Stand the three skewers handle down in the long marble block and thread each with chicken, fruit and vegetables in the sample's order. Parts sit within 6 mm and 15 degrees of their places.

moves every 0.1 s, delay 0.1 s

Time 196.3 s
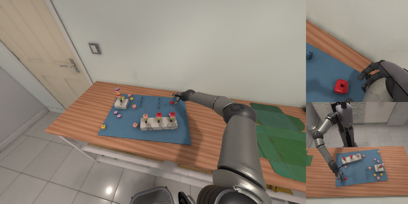C546 R541649396463593508523501597026t514513591i514566592m506537562r492534555e569577304

hold
hold
hold
hold
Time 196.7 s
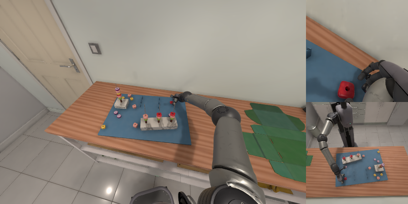C546 R540652398463593508523501597026t514513591i514566592m506537562r492534555e567580305

hold
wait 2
R499498498501500500500
hold
hold
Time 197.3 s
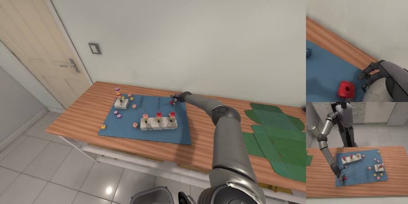C546 R540652398463593509523500597026t514513591i514566592m506537562r492534555e567580305

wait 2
R497503500
R495506500500501499500
R493509500
R492510500t500504500i500496500
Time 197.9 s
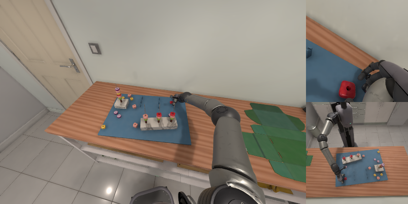C546 R540654398464593509524500597026t514513591i514566592m506537562r492534555e565580306

R494508500500500500500t500505500i500495500
R496506500i500495500
Ri500495500
Ri501495500
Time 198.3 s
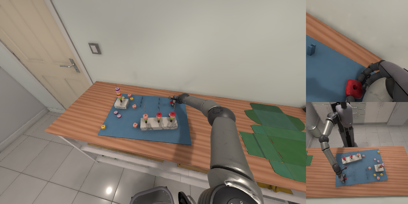C546 R538657399464593509524500597019t514517591i514560592m506537562r492534555e563583307

Rt500501500i500495500
Rt500499499i500499499
Rt500503499i501496498m500500498r500500499
R499499499t500507498i501494497m500500497r500500497
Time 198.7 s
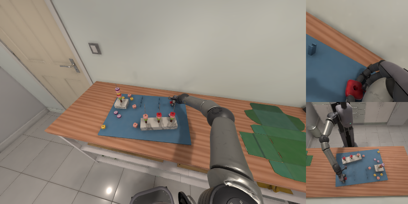C546 R538657399464593509524500597017t514517590i514557591m506537562r492534555e563583307

Ri501493497
R499497499t500507498i501492498m500500497
R498489498t500504499i500495499r500500498
R496478496t500503499i500497500m500500497r500500498
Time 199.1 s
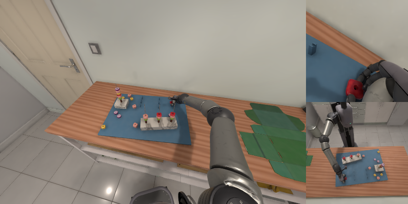C546 R538656398464593509524500597015t514519591i514556591m506537558r492534552e564582307

R490464489499497500500r500500498
R483454482498494500500i501496499m500500497r500500498
R476450473497492500500
R470451468496490500500i501495498m500500498r500501498
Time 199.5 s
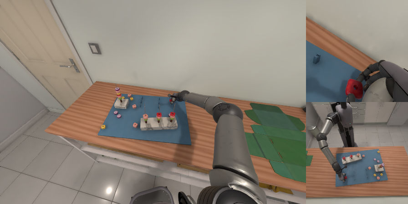C546 R533643394463593505519502598015t514520591i514557592m506537555r492534550e569571304

R466455463496490500500t500503498i501494498m500501498
R463458461496489501500t500504498i501493498
R462460460496489501500t500505497i501492497r500501499
R462461460495489500500t500506497i501491497
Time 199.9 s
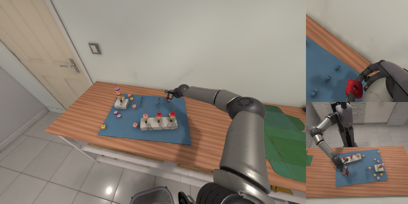C546 R521628381463593497507506600015t514520591i515557592m506538553r492535548e574561299

R462461460496490500500t500507497
R462460460496492500500
R462460459
R462461459498497500500m500500499
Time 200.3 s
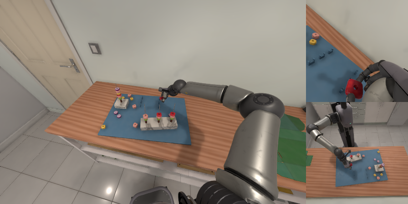C546 R509615368463592489498510599014t515520591i514556591m506538553r492536547e576554296

R461463458e498481493
R460466458t499504498i501494498r500501499
R461472459t499502499i501496499
R463478460m500500501
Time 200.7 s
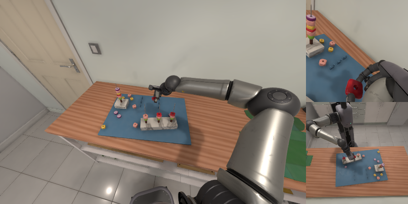C546 R497605356464592488496511599014t514520591i514556592m506538552r492536547e574547294

R469486467t499502498r500499501
R476493474
R486498485
R493499493
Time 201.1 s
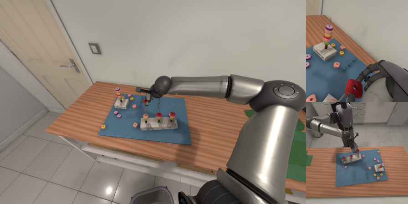C546 R488600345464592488496511599015t514520591i515557592m506538553r492536548e571543294

hold
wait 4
R498500499
hold
hold
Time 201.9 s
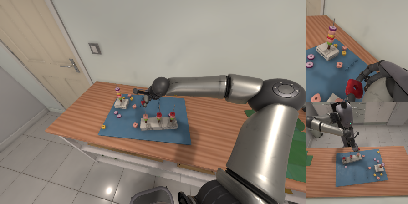C546 R486600344464592488496511599015t514520591i515557592m506538553r492536548e570543294

hold
hold
R501501500503500500500t500504498i501493497m500499501
R502503499505500501500t500506497i501491496
R502504499m500500499
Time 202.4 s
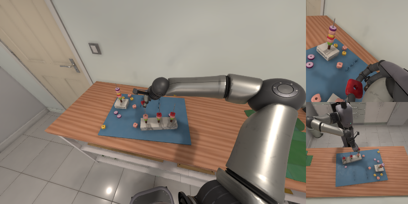C546 R487601344463592489496510599015t514520591i515557592m506537554r492536548e571543294

R501504498t500508497i501490497r500500499
R499505499
R499506499
R499506499
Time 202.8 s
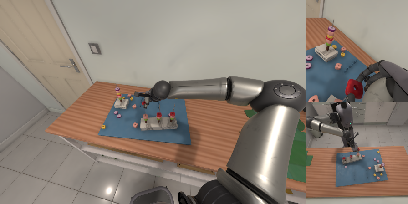C546 R487603344463592492496507600014t514520591i514556592m506538553r492536547e572543294

R499506499
R499506499
R499507499
R499507499
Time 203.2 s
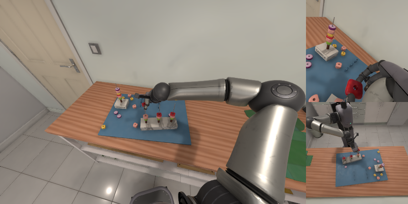C546 R487605344463592492496507600014t514520591i514556592m506538553r492536547e571544294

R499508500
R499512500
R499518499
R499529499
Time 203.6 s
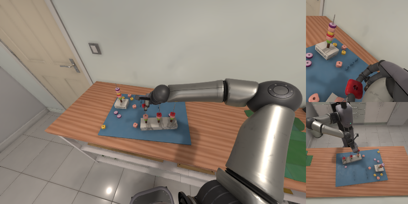C546 R487609345463592492496507600014t514520591i514556592m506538553r492536547e571545295

R499538499
R498546499t500510496i502489496
R499547499t500512495i502488495
R499538499t501513494i503486494
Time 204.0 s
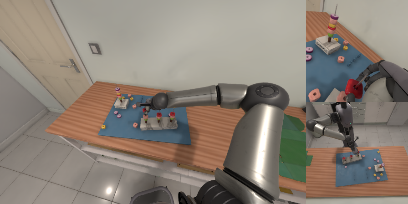C546 R487620345463592492496507600014t514520591i514556592m506538553r492536547e569550299

R499527500t501515493i503485493
R499515500t501517492i503484492
Rt500514495i501487494
R499502499t500505498i500496499
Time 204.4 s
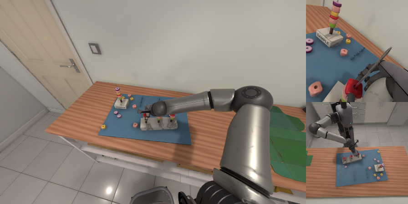C546 R487629345463592492496507600013t515521591i516555591m506538553r492536547e568553301

R499500499t500499500i499501501
Rt500497500i500503501
Rt499496501i500503501
Rt499495501i500504500
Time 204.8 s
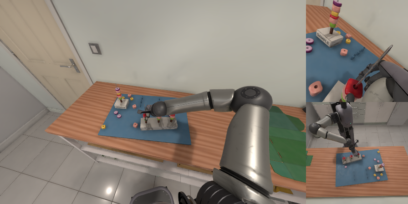C546 R487629345463592492496507600017t515518591i515558592m506538553r492536547e568553301

Rt498494500i499507500m500499504r500499504
Rt499498499i499505500m500500505
Ri499503500m500500506r500500505
Rt500502499i499500500m500500505r500499505
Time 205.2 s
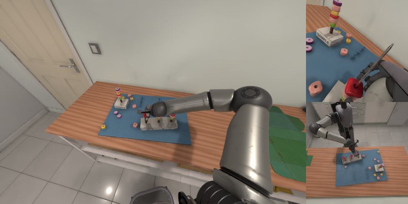C546 R487629344463592492496507600024t514514591i514564592m506537557r492535551e568553301

R499498499m500499504r500499504
R500491499m500499503r500499503
R500481499e505493494
R501467499500499501500e509488489
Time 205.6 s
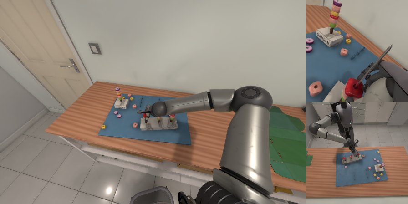C546 R487628344463592492496507600023t514515591i514564592m506536562r492534555e568552300

R501456499500498502500e513485485
R501448500501496504500
R499444500501494506500
R497446499501494506500
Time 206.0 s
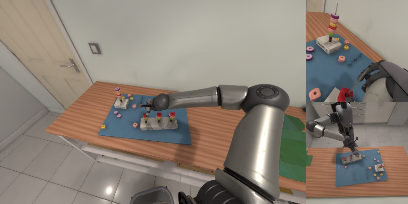C546 R488613345460591491493506600022t514515591i513564592m506536562r492534555e573547295

R494452499500494506500
R493462499500496505500
R492472499500497504500
R495484500
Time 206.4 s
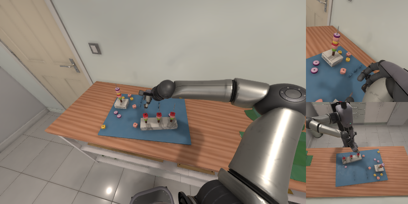C546 R486598344455588489487505599022t514515591i513564592m506536562r492534555e575544291

hold
hold
R499499499
hold
hold
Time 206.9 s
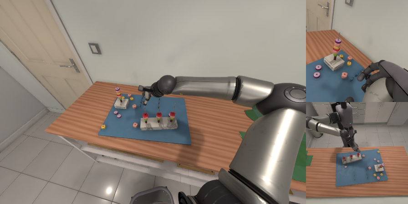C546 R485595344454588489486505599023t514515591i513564592m506536562r492534555e575544291

Rt500500501i500501502
Rt500496506i499506507
Rt501488512i499515512
Rt500479512i499520510
Rt501479506i500515505
Rt499486501i501507501
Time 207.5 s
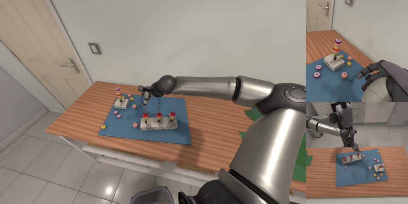C546 R485595344454588489486505599048t514499604i512583605m506536562r492534555e575544291

Rt499494499i501504499
hold
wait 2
R489504499t500508501i500491501
R478509498500499500500t500516501i500488501
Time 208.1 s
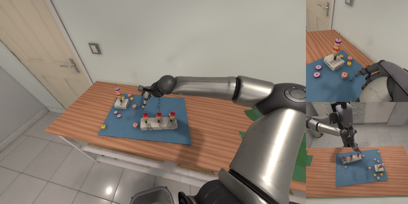C546 R485595344454588489486505599059t513490603i513587604m506536562r492534555e575544291

R463517498501498500500i500488500
R453523498501497500500t500511500
R447530497501497501500t500512500i500492499
R445534497501496501500t500506500i500495500
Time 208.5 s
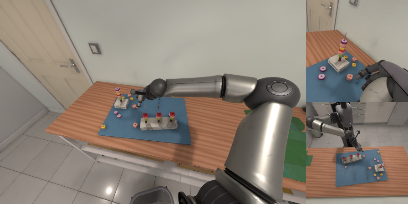C546 R471602344454588488483505598033t513508605i513572605m506536562r492534555e562542298

R445537497501496501500t500505500i500495500e451516526
R446539497501495501500t500503500i500495500
R447541497501496501500t500499500i500498500
R448541497502496502500t500503500i500495500
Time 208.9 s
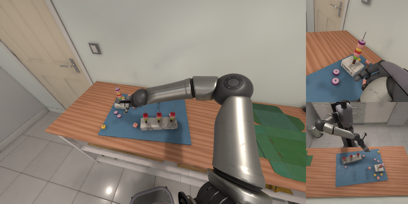C546 R455614344454588486479504598025t513513605i513566605m506536562r492534555e546548306

R448541497502496502500t500501500i500498500
R448541497502496502500t500506499i500494499
R448542497501496501500t500501500i499500500
R449542497501496501500t499500500
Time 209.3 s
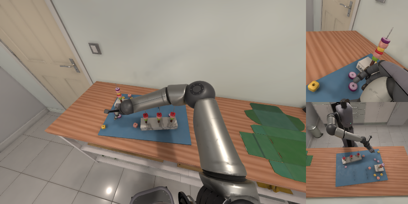C546 R435630343453587485473502596020t513517604i513561605m506536562r492534555e528559310

R453541497501496501500e455540498
R459539496502496501500i500501500
R469533497t500499500
R479525497
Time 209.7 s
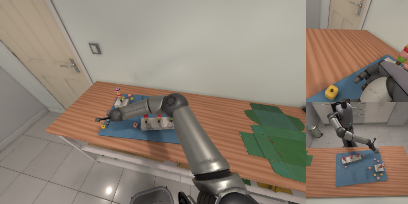C546 R422642342453587484469501595022t512515604i512563605m506536562r492534555e514572309

R489515498
hold
R499501499
hold
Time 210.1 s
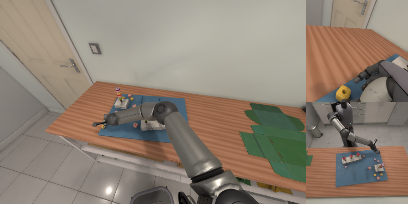C546 R418648341453587484468500595023t513515604i512564605m506536562r492534555e511576308

hold
hold
hold
R501499499
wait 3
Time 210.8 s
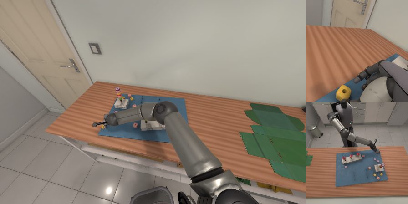C546 R418648341453587485469500595023t513515604i512564605m506536562r492534555e511575308

R498503499
R496508498500500501500
R494512497
R494513497t500504500i500496500
R495511497t500505500i500495500
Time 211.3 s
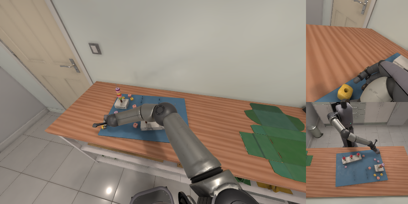C546 R417650341452586484468500595023t513515604i512564605m506536562r492534555e509578307

R497508498t500505500i500495500
R498504499t500504500i500495500
R498502499t500504500i500495500
R499500499t500504500i500495500
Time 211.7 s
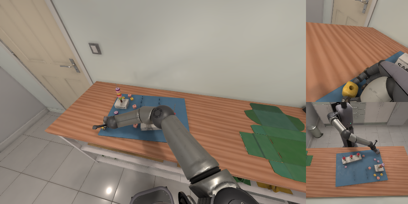C546 R416653341452586484469500595014t513520605i512557605m506536562r492534555e508580307

R500498499t500500499i500499500
R503488499t500506499i501494499
R505477500500501500500t501512497i502488496m500500498r500500498
R511467499500507500500t501516496i502485495m500500497
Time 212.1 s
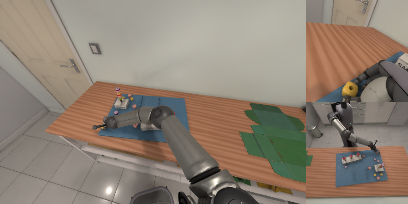C546 R416651341452586484469500595012t513522604i513556606m506536562r492534555e509578307

R517462499500513500500r500500497
R524460499500519500500t501516496i502486496m500500497e523472506
R529461499500522500500r500500498e524473505
R532464499500524500500m500500497r500500498e522474503
